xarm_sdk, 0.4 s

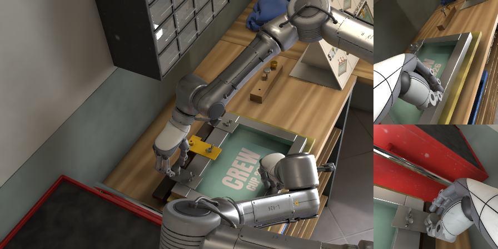R 713 -16 901, 0 0 -100, 38 92 0, 26, tips 15 29 134, 26 72 136, 7 72 135, -11 44 71. L 436 -84 878, 1 -1 -100, -75 67 -1, 0, tips 18 -46 133, 24 -57 134, 6 -59 134, -11 -61 131. Base. Camera 222 631 1926, 38 -57 -73, -88 -45 -11
right.set_servo_cartesian([713.1, -16.5, 901.2, 180.0, 0.1, 157.4])
right.set_gripper_position(216)
right.move_thumb(15.1, 29.3, 133.8)
right.move_index(25.6, 71.7, 135.7)
right.move_middle(6.6, 72.0, 135.2)
right.move_ring(-10.6, 43.6, 71.1)
left.set_servo_cartesian([435.6, -83.9, 877.7, -179.5, -0.1, -131.8])
left.set_gripper_position(0)
left.move_thumb(17.9, -45.7, 132.6)
left.move_index(24.3, -56.5, 133.9)
left.move_middle(6.2, -58.5, 134.1)
left.move_ring(-11.3, -61.5, 131.3)
base.move(0.0, 0.0, 0.0)

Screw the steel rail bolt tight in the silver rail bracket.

right.set_servo_cartesian([714.6, -16.7, 901.3, 180.0, -0.1, 156.0])
right.set_gripper_position(143)
right.move_thumb(16.1, 33.3, 133.8)
right.move_index(25.6, 65.9, 135.1)
right.move_middle(6.6, 67.0, 135.2)
right.move_ring(-10.6, 43.6, 71.2)
left.set_servo_cartesian([435.6, -82.1, 867.0, -179.9, 0.0, -131.7])
left.set_gripper_position(3)
left.move_thumb(17.9, -47.0, 132.0)
left.move_index(24.3, -57.4, 133.9)
left.move_middle(6.3, -59.3, 134.7)
left.move_ring(-11.3, -62.2, 131.3)
base.move(0.0, 0.1, 0.0)
